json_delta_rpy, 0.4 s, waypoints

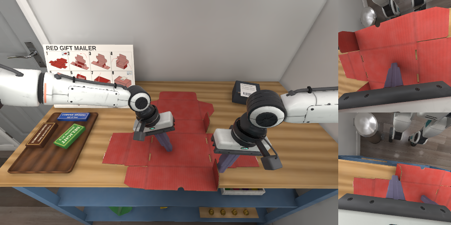R 374 -165 909, 0 10 -100, 0 100 10, 0. L 478 2 866, -1 -34 -94, 3 94 -34, 0. Base. Head 0 44. Camera 152 1 1371, 72 0 -69, 0 -100 0

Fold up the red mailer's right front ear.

{"right": {"position": {"x": -3.2, "y": 36.1, "z": -34.3}, "rotation": {"roll": 9.3, "pitch": -0.1, "yaw": 0.0}}, "left": {"position": {"x": -1.9, "y": -1.3, "z": -6.4}, "rotation": {"roll": 0.0, "pitch": 0.4, "yaw": -0.1}}, "base": {"forward": -0.3, "left": -0.2, "turn_left": 0.0}}
